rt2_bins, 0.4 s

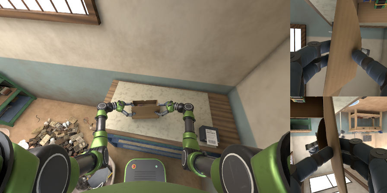R 490 -86 1026, -22 91 -35, -97 -25 -5, 2, tips 0 -15 141, 12 4 144, -12 4 143. L 492 86 1024, -24 -91 -35, 96 -27 4, 25, tips 0 28 145, 12 -14 146, -12 -14 146. Base. Head 0 56. Camera 102 0 1820, 56 0 -83, 0 -100 0

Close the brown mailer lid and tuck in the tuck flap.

0 129 128 128 128 130 128 255 128 129 127 128 126 127 128 126 127 129 128 128 128 130 127 246 128 123 127 128 132 127 128 132 127 128 128 128 128 128
